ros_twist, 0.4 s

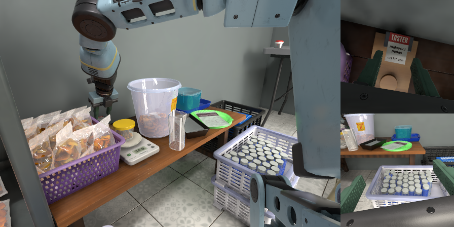R 346 -255 146, 49 87 -7, 86 -47 18, 110. L 410 770 88, 25 33 -91, 81 -59 1, 46. Base. Camera -322 322 410, 91 17 -37, 18 -98 0

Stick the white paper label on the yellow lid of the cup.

right_twist: {linear: {x: 0.000, y: 0.000, z: 0.000}, angular: {x: 0.00, y: 0.00, z: 0.00}}
right_gripper: {position: 0.110}
left_twist: {linear: {x: 0.005, y: 0.010, z: -0.044}, angular: {x: -0.01, y: 0.00, z: 0.02}}
left_gripper: {position: 0.046}
cmd_vel: {linear: {x: 0.000, y: 0.000}, angular: {z: 0.000}}
